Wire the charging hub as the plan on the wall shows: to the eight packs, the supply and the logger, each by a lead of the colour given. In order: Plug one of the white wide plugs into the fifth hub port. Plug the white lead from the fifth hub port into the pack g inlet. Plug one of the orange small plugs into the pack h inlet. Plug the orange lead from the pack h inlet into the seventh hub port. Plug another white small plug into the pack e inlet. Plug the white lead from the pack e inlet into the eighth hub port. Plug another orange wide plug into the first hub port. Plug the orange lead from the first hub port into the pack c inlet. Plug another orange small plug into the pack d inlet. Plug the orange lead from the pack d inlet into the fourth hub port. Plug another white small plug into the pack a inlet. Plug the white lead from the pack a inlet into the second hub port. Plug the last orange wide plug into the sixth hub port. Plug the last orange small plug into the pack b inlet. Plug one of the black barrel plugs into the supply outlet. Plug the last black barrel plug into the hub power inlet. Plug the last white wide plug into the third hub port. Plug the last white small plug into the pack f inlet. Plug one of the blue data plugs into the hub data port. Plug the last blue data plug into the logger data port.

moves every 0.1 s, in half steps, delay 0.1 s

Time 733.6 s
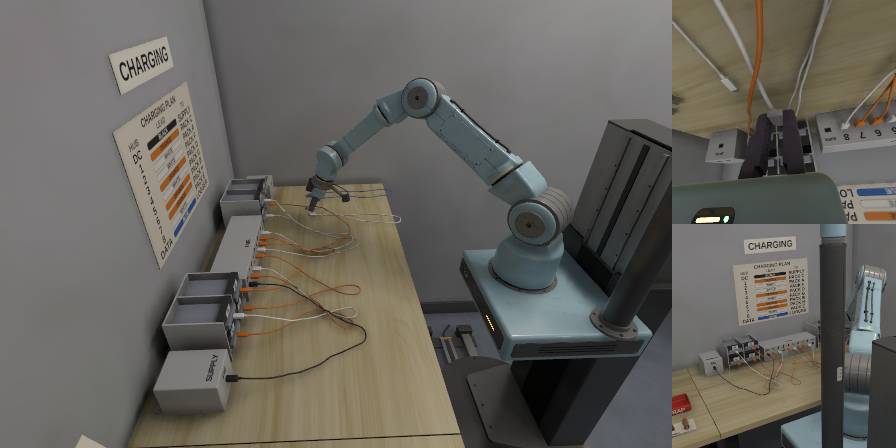C532 R474659520463593501497500400014e553562497

R462496404500496500500
R459500401
R461500401500498500500
R461500401
R460500403500498500500
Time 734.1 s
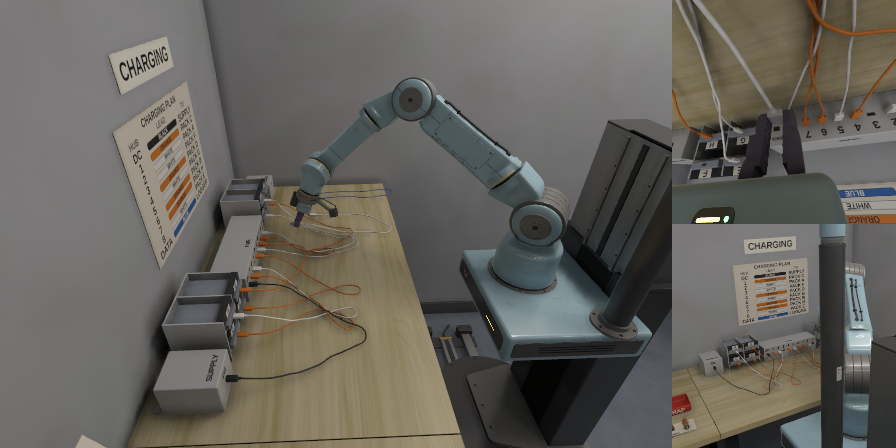C532 R464659496463593501500500400014e545560484

R459500401
R460500403500498500500
R460500403
R463502413500498500500
R468506432
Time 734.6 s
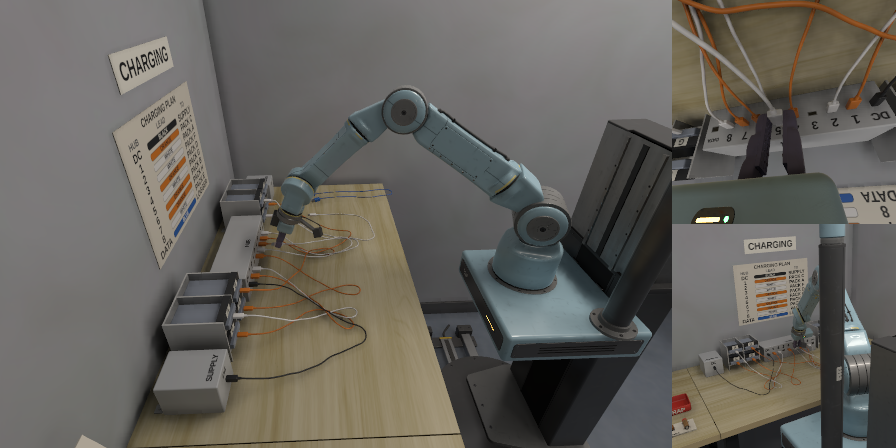C532 R452659468463593500501500400014e535561462

R475514454
R479522477
R479526492
R482528497
R485526499
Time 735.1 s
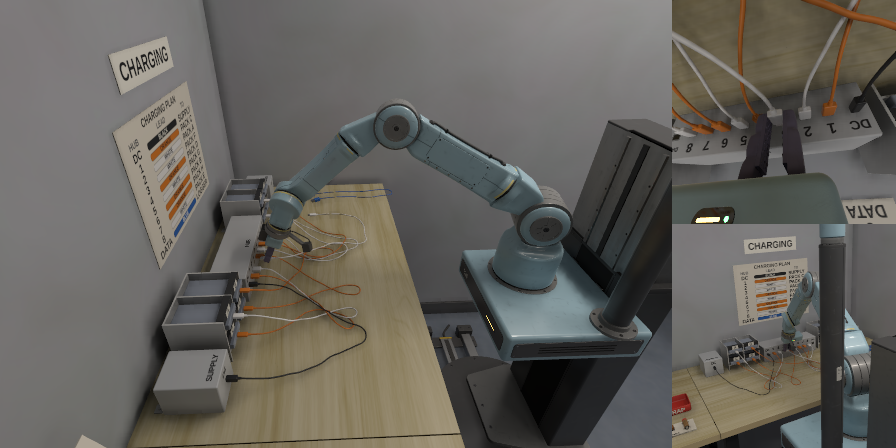C532 R446664461463593500502500400014e530566457

R492516499
hold
hold
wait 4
R497500501
R493500502500498500500
